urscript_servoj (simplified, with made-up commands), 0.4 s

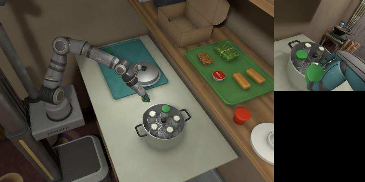R joints -48 37 -80 104 19 34 59, 519 -188 1003, 34 4 -94, 13 -99 0, 27, tips 13 12 104, 13 66 105, 5 38 53. Torso joints 518. Base. Camera 192 -879 1952, 24 60 -76, 93 -38 -1
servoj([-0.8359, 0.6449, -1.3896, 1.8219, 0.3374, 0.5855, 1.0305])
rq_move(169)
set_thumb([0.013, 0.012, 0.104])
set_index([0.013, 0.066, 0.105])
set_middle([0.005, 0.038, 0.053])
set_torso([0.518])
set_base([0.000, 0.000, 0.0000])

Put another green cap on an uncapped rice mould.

servoj([-0.4833, 0.6996, -1.1738, 1.6989, 0.4148, 0.5197, 0.9327])
rq_move(218)
set_thumb([0.014, 0.026, 0.102])
set_index([0.014, 0.052, 0.103])
set_middle([0.005, 0.038, 0.052])
set_base([0.000, 0.000, 0.0003])
